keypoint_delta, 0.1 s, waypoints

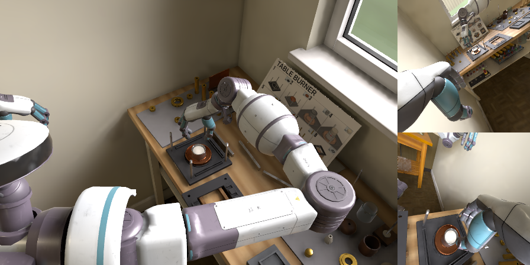R -7 967 849, 0 100 1, -97 -1 25, 47, tips 21 24 153, 34 91 155, 9 92 154. L -543 842 753, 0 100 1, -87 0 -48, 58, tips 21 -19 153, 30 -97 154, 6 -97 155. Base. Camera 1100, 0 75 66, 100 0 0

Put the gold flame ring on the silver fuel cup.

R480481567517500495481500503t501490500i499511500m500511500 L499500501501501499501500500t500500500i500500500m500500499 B500500500
